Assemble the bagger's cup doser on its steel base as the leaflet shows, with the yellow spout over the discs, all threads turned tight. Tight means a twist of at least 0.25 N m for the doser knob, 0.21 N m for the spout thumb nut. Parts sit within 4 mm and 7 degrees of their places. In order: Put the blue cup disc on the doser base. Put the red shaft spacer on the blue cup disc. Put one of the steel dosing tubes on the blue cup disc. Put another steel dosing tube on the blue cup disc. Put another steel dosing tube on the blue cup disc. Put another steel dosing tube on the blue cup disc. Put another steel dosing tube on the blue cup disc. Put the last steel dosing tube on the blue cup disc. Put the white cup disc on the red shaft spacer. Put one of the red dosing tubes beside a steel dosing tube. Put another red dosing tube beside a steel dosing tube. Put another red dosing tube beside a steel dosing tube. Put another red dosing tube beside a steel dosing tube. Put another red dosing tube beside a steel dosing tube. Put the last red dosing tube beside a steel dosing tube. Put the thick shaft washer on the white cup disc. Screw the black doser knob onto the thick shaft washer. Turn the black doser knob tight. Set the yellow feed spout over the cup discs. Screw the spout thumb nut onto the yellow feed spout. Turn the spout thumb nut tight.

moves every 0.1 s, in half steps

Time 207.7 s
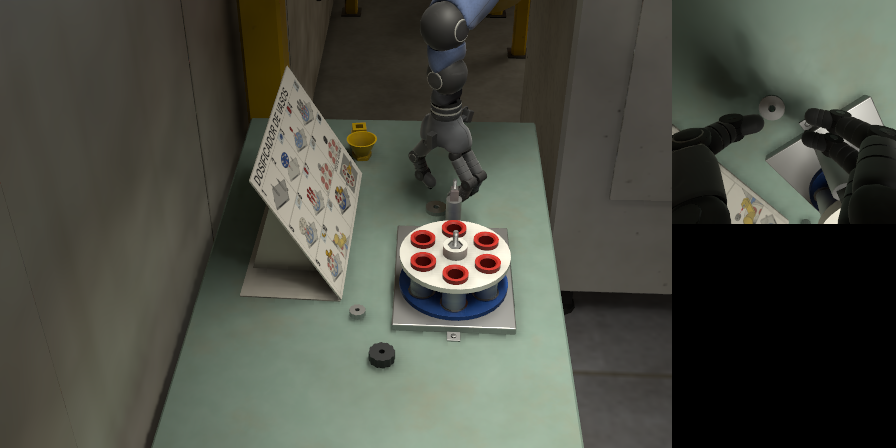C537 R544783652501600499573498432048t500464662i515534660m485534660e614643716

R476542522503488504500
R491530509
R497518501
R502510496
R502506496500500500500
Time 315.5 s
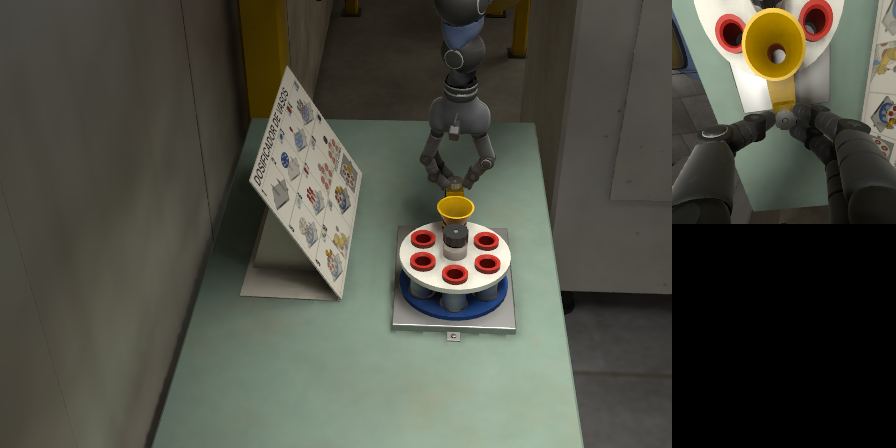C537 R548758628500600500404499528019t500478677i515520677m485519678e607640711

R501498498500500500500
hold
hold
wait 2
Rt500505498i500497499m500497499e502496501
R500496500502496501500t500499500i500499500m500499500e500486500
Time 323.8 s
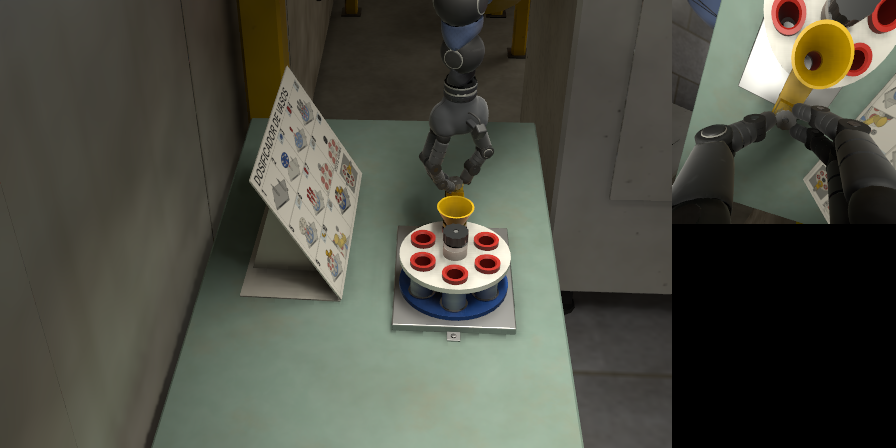C537 R548758628500600500403500475018t500478676i515519677m485518676e607637711

R501496498500594500500
R499496497502576501500
R499496497502540501500
hold
hold
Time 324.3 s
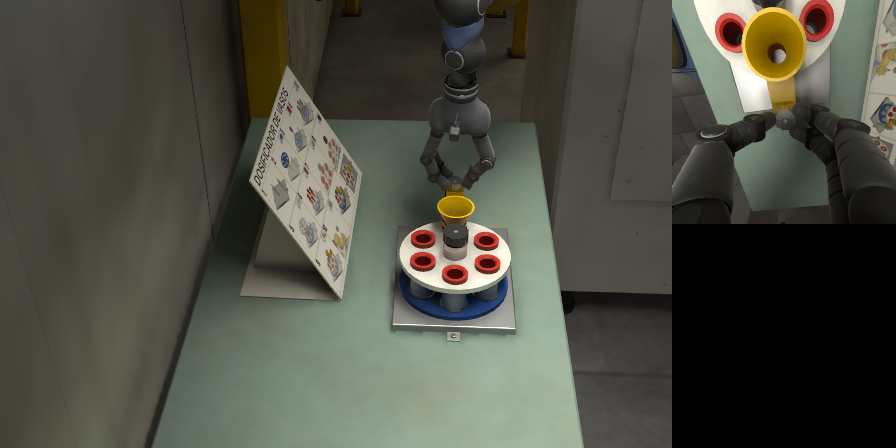C537 R548758628499600501404499528018t500478676i515519677m485518676e607639711

R501498498500500500500
hold
R501496498
hold
R501498498500500500500
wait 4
R501496498500498500500t500509497i500494498m500495499
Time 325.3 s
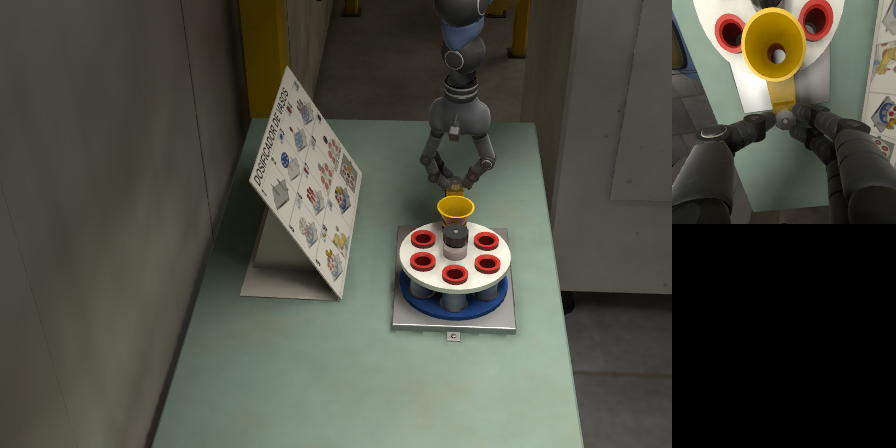C537 R548758628500600500404499528018t500478676i515519677m485518676e607639711

R498496499500496500500t500499500i500499500m500499500
Rt500498500i500501500m500501500
R501496498502490501500t500498500i500503500m500503500
R501496498502458501500t500499500i500504500m500504500
R501496498500424500500e502490501
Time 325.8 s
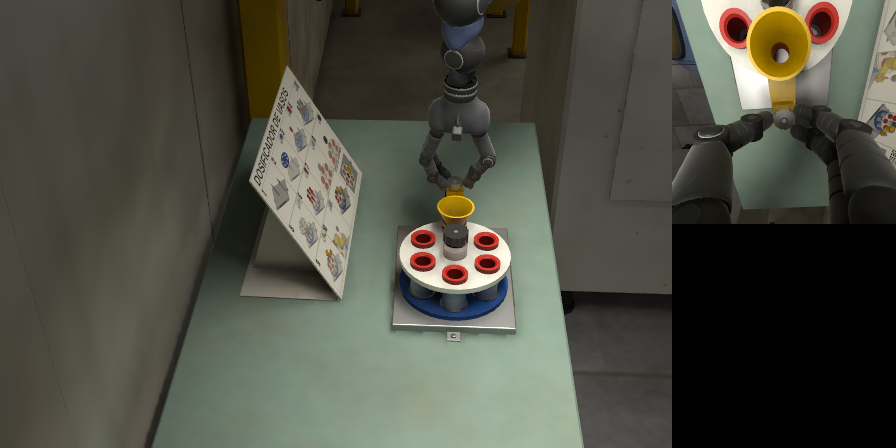C537 R547758628499600501401499514024t500474677i515522677m485520677e607639711

R503496499500408500500t500500499
R502496496500406500500t500500499
R502498496500406500500e502494501
R502498496500406500500t500499500i500501500m500501500
R503496499502406501500e499492497
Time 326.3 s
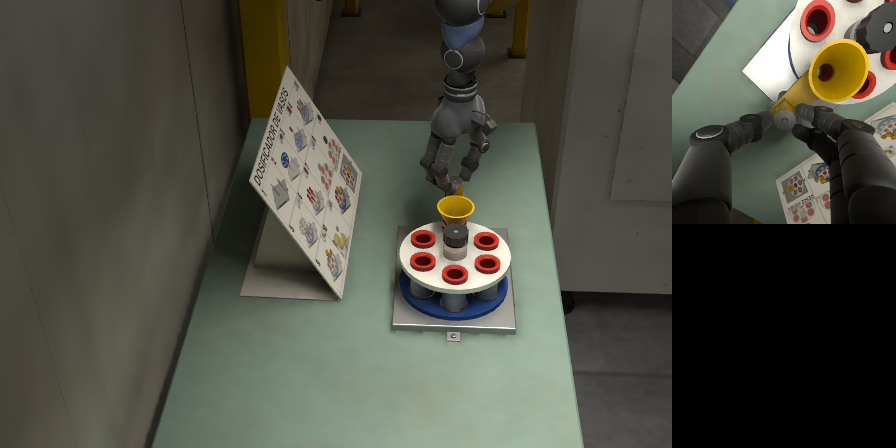C537 R547758628499600500427500432027t500474676i515524677m485522677e607636711

R501496498502406501500i500502501m500502501
R502498496500406500500t500499501m500503501e500490500
R502498496501406498500
R501496498500406500500i500501500
R503498499500406500500e501490498
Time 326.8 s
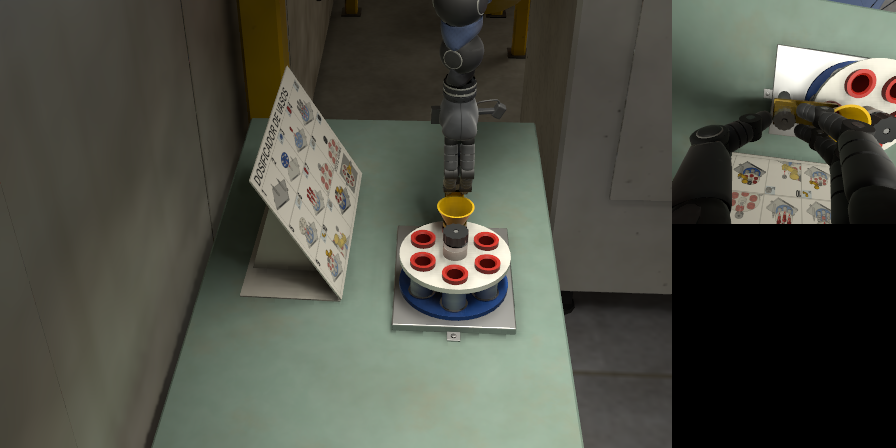C537 R547758628500600500508500400030t500473677i515526678m485525678e606633710

R503496499500406500500
R502496496500406500500
R502496496500406500500e497488496
R502496496502406501500
R502496496502406501500
